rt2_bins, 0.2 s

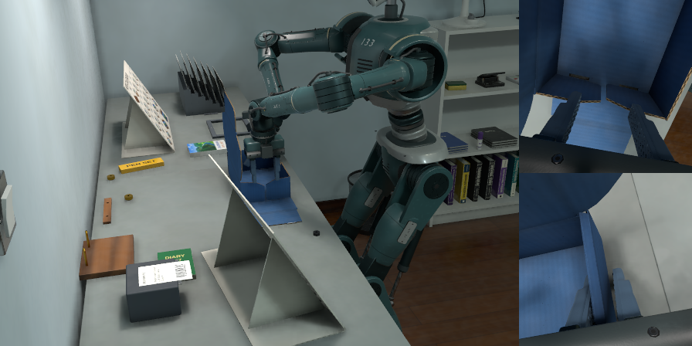R 461 -116 40, 57 0 -82, 1 -100 1, 19. L 446 118 80, -1 0 -100, -100 0 1, 57. Base. Camera 750 1673 786, -17 -90 -40, -98 20 -4

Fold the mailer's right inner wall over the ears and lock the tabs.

0 128 125 129 112 129 129 185 128 128 128 128 128 128 126 128 128 128
